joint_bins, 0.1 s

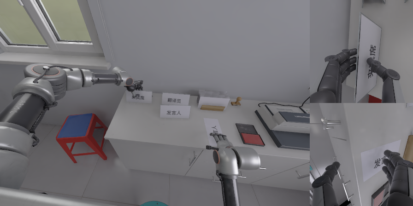R joints -13 1 -5 132 -3 -85 5, 456 -301 3, 56 0 -83, 83 0 56, 109, tips 0 -65 145, 23 63 147, 0 62 147, -23 62 147. L joints 89 28 -116 71 98 -36 39, 789 212 77, 37 -32 -87, -92 -1 -39, 22, tips 0 22 144, 23 -17 146, 0 -17 147, -23 -17 147. Torso joints 643. Base. Camera 130 9 645, 70 8 -71, 12 -99 0

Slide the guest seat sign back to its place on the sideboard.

128 128 128 125 128 131 128 222 128 128 128 128 128 128 128 128 128 128 128 128 128 128 128 128 128 128 128 14 128 131 130 128 126 129 128 126 129 128 126 129 128 128 128 128
